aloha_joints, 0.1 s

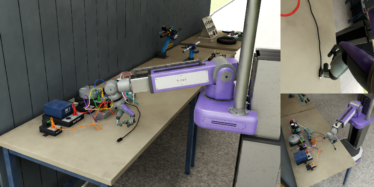R joints -16 80 72 3 -105 154, 508 146 54, 7 34 -94, -78 -57 -26, 10, tips 17 27 104, 18 68 105, 7 36 87, -9 31 78, -19 32 70. Torso joints 693. Base. Camera 11 1475 805, 28 -89 -37, -95 -30 1
[-0.282, 1.392, 0.072, 0.053, -1.824, 2.689, 0.11, 0.017, 0.027, 0.104, 0.018, 0.068, 0.105, 0.007, 0.036, 0.087, -0.009, 0.031, 0.078, -0.019, 0.032, 0.070, 0.693, 0.000, 0.000, 0.000]

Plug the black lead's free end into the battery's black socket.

[-0.179, 1.376, 0.080, 0.365, -1.839, 2.768, 0.11, 0.017, 0.027, 0.104, 0.018, 0.069, 0.105, 0.007, 0.036, 0.087, -0.009, 0.031, 0.077, -0.018, 0.032, 0.071, 0.693, 0.000, 0.000, 0.000]
